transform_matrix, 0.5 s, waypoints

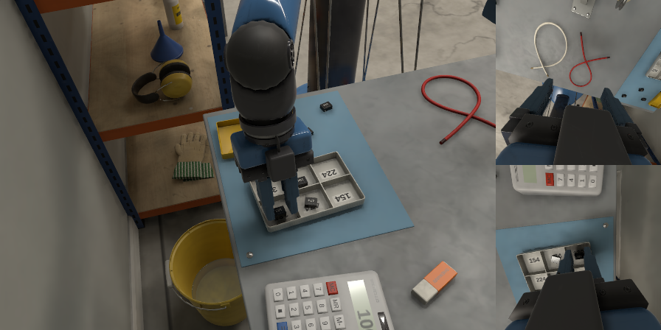R 625 -503 29, 24 -2 -97, -6 -100 0, 23. L 554 -98 197, 0 0 -100, 0 -100 0, 94. Camera 953 -629 528, -63 17 -76, 34 94 -8
right matrix: 0.969 -0.061 0.240 0.625 -0.058 -0.998 -0.017 -0.503 0.240 0.002 -0.971 0.029; gripper: 0.023
left matrix: 1.000 0.000 -0.001 0.554 0.000 -1.000 0.001 -0.098 -0.001 -0.001 -1.000 0.197; gripper: 0.094

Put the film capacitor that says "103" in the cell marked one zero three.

right matrix: 0.969 -0.061 0.240 0.613 -0.058 -0.998 -0.017 -0.517 0.241 0.003 -0.971 0.118; gripper: 0.063
left matrix: 1.000 0.000 0.000 0.554 0.000 -1.000 0.000 -0.098 0.000 0.000 -1.000 0.197
